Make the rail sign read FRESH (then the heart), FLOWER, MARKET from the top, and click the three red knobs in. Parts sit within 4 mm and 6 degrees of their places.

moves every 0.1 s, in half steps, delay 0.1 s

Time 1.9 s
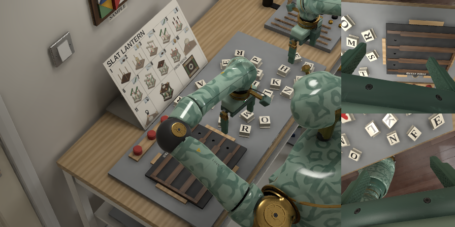C550 R595808572501600500571500570110e665767558 L534814505500600500429500429110e488759450

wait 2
Re500496500 Le500500500
Re501490498 L500502500e500496500
R501500498e503486499 Le501494498
R501502498e503482499 Le501492498
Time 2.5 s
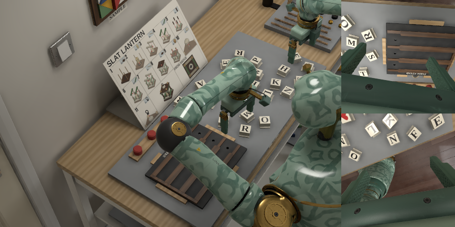C550 R595808572501600500571499570110e665766558 L534814505500600500429500429110e488758450

Re504478497 Le503490499
Re504476497 Le504490497
Re504472497 Le504488497
Re505470496 Le505488496
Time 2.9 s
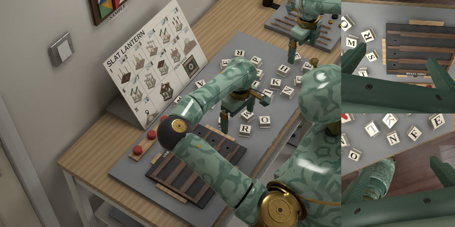C550 R595808572501600499571500570110e665760558 L534814505500600500429500429110e489755450

Re502470496 Le504488497
R500498500e502470496 Le505486496
Re502470496 L500498500e505486496
Re502472496 Le504488497
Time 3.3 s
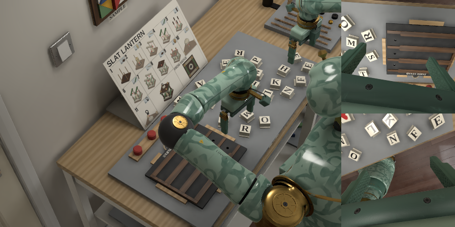C550 R595808572501600499571500571110e666755557 L534814505500600499429499429110e490753449

R503498499e501476498 Le504490497
Re501480498 L501498498e504490497
R500496500e501484498 Le502492496
Re500490500 L501498498e501496498
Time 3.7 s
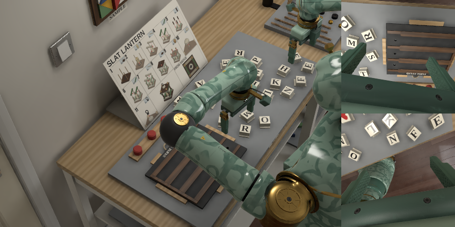C550 R595808572501600499571500570110e666749556 L534814505500600499429499429110e491751449

Le501496498
hold
hold
hold
hold
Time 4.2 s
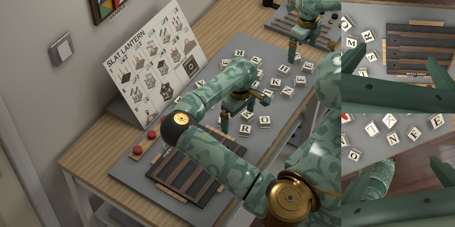C550 R595808572501600500571500571110e666748556 L534814505500600500429500429110e491750448

B502498502
R501498498 B507494506
B511489511
B515485514
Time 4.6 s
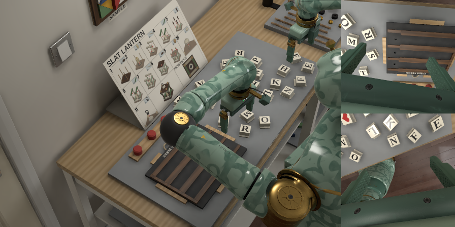C550 R593808574501600500570500571110e665748559 L533813506500600500430500428110e491750449

B519482517
B522480520
B524478522
B524477523
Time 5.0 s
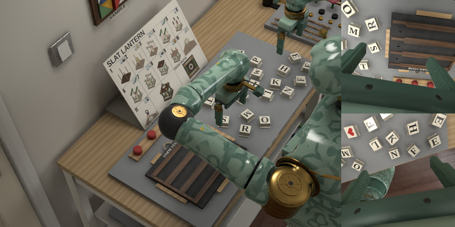C550 R585808585501600500566500575110e658748572 L529813514500600500434500425110e490750454

B524477523
B524478522
B522479521
B519482518
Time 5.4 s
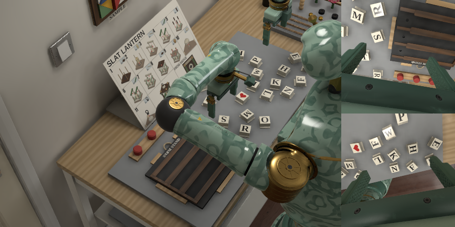C550 R574808598501600500561500579110e647748590 L523814523500600500440500420110e488750461

B516485515
B512489511
B507493506
hold
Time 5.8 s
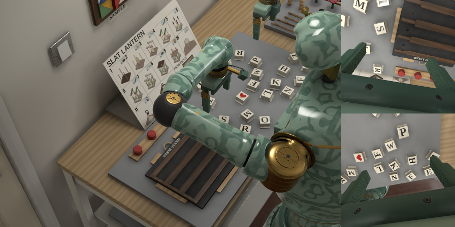C550 R566808606501600500557500582110e639748602 L519814529500600499443499418110e486750465

hold
hold
hold
hold
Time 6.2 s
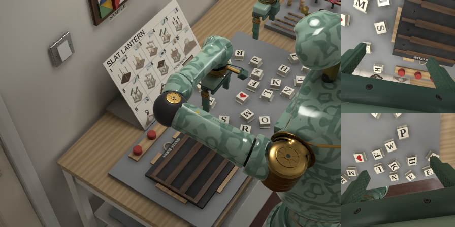C550 R566808605501600500557500582110e639748602 L519813528500600500443500418110e486750465

hold
hold
E503504
E515520
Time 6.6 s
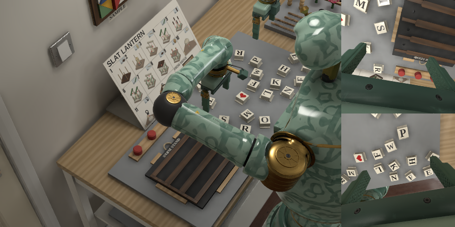C550 R566808605501600500557500582110e639748602 L519813528500600500443500418110e486750465

E530540
E538551
E532543
hold
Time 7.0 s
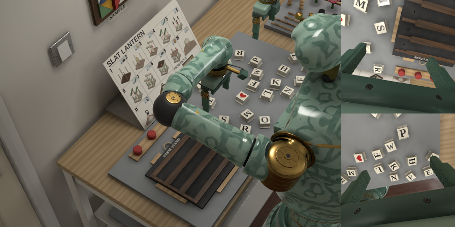C550 R566808605501600500557500582110e639748602 L519814528500600500443500418110e486750465

hold
hold
hold
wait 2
R516516491500476500460 L489506477500516500460
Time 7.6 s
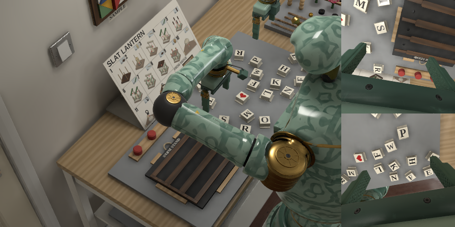C550 R566808605501600500557500582110e639748602 L519814528500600500443500418110e486750465

R533536483500450500460 L476516451500532500460
R546554473500426500460 L466524425500548500460
R558568468500408500469 L456530409500560500472
R563574465500400500500 L452532402500566500500
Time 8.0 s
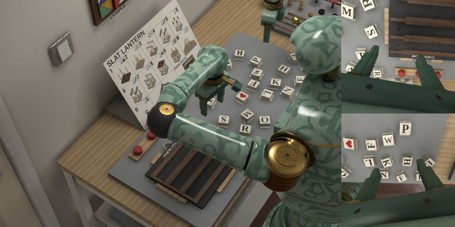C550 R573815602501600500526500596066e645754602 L514817519500600500426500432062e481754456

R565574464501398499500 L452532402500566500500
R563572465501398499500 L452534402499566501500e486552389
R563572465500396500500 L452534402499566501500e498552387
R565574467499396499500 L452534402499566501500
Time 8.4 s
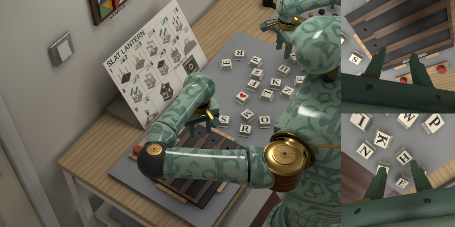C550 R588833594500600501444500583044e661766596 L503825495500600501402500482044e476768425

R563572468500400500500 L451534401499566501500
R553564472500416500500 L451534401499566501500
R542552477500432500500 L453532404499564501500
R527530485500456500500 L460530417500554500500
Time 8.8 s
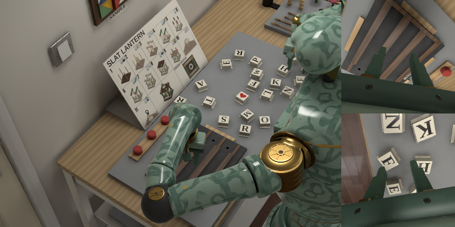C550 R600847588500600500406500534044e669769592 L493831477500600501403500526044e480773406

R516512493500478500500e510496496 L469524435500544500500
R506502497500492500500e503492500 L479514460499528501500
R501500499 L489504480499514501500
L496500493499506501500
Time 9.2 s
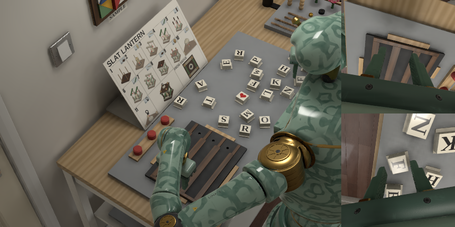C550 R604851586500600500401500512044e671769590 L486837462500600501417500556044e486775390

hold
L500500500500500500500
hold
hold
R501518504500498500500
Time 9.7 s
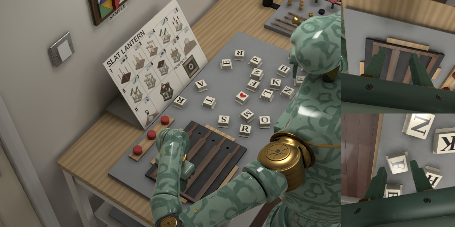C550 R603851586500600500401500512044e671769590 L486837461500600500419500558044e487775390

R501532507
R503528506501498499500
R501518501
hold
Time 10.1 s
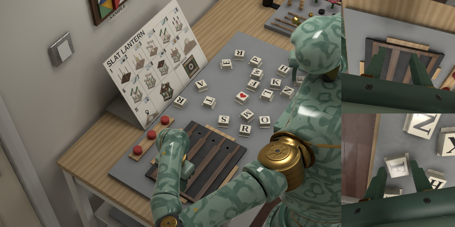C550 R604857587501600500401501511044e669769592 L486837461500600500418500558044e487775390

hold
hold
R500500500499500501460
R500500500500500500460
R500498500500500500466
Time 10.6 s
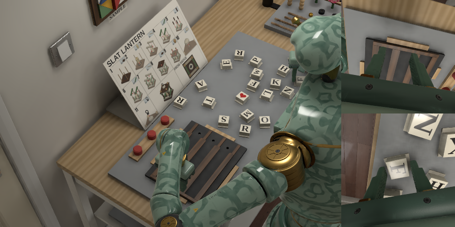C550 R604857587500600500401500511034e668769592 L486837461500600500418500558044e487775390

hold
hold
R501500499
hold
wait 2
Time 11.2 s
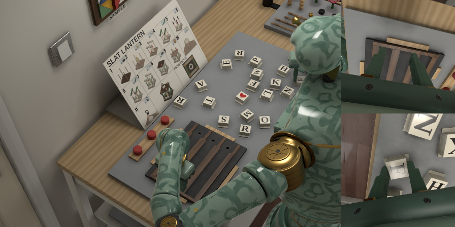C550 R604857587500600500401500511033e668769592 L486837461500600500418500558044e487775390

R500478500
R499460499
R486458491500502500500
R468464481500504500500
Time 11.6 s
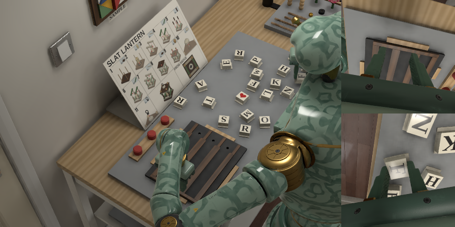C550 R603852587500600500401500511033e670769590 L486837461500600500418500558044e487775390

R440478466500508500500
R417490452500512500500
R403496443500516500500e369494560
R396498439500516500500e348492549
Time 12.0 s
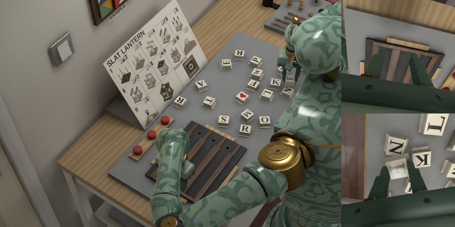C550 R589848578500600500402500518033e657768598 L486837461500600500418500558044e487775390

R393498436500516500500e342492533
R393498436500516503500e345494514
R392498437500516503500
R392498437500518503500
